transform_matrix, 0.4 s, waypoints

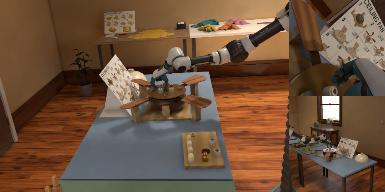R 426 -722 909, -20 -16 -97, 62 -79 0, 33, tips 15 23 124, 24 71 125, 6 71 125, -10 40 63, -21 39 58. Base. Camera 1436 524 1524, -54 -75 -38, -79 61 -9
matrix: 0.758 0.619 -0.203 0.426 0.598 -0.785 -0.159 -0.722 -0.258 -0.001 -0.966 0.909; gripper: 0.033; thumb: 0.015 0.023 0.124; index: 0.024 0.071 0.125; middle: 0.006 0.071 0.125; ring: -0.010 0.040 0.063; little: -0.021 0.039 0.058
base: 0.000 0.000 0.000

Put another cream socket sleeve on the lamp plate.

matrix: 0.682 0.720 -0.128 0.462 0.708 -0.694 -0.134 -0.584 -0.185 0.001 -0.983 0.915; index: 0.023 0.071 0.125; middle: 0.006 0.071 0.126; ring: -0.010 0.040 0.066; little: -0.021 0.039 0.060
